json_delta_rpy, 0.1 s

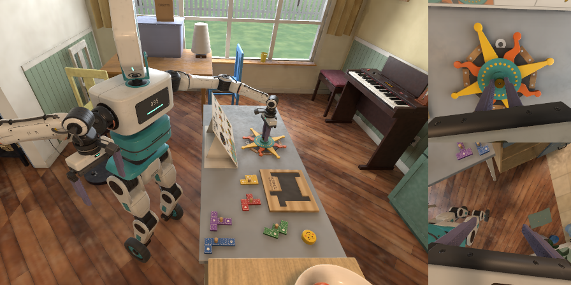R 239 -370 320, 0 0 -100, 0 -100 0, 128. L 525 541 46, 0 0 -100, -65 76 0, 27. Base. Camera 779 -637 917, -36 69 -62, 87 49 3

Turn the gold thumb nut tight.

{"left": {"grip": 0.33}}
